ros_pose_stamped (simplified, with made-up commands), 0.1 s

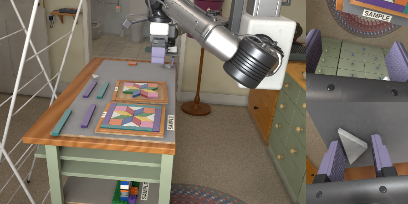R 351 -414 890, 0 1 -100, 100 -3 0, 41. L 419 368 1156, 0 0 -100, 0 -100 0, 94. Base. Camera 431 1311 1419, 0 -91 -41, -100 -2 5
right_pose: {position: {x: 0.3513, y: -0.4142, z: 0.8900}, orientation: {x: -0.719, y: -0.695, z: -0.001, w: 0.003}}
right_gripper: {position: 0.0406}
left_pose: {position: {x: 0.4194, y: 0.3684, z: 1.1560}, orientation: {x: -1.000, y: 0.000, z: 0.000, w: 0.000}}
left_gripper: {position: 0.0940}
base: {forward: 0.0000, left: 0.0000, turn_left: 0.000}

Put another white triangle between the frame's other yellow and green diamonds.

right_pose: {position: {x: 0.3512, y: -0.4141, z: 0.8844}, orientation: {x: -0.719, y: -0.695, z: -0.001, w: 0.003}}
left_pose: {position: {x: 0.4194, y: 0.3686, z: 1.1558}, orientation: {x: -1.000, y: 0.000, z: 0.000, w: 0.000}}
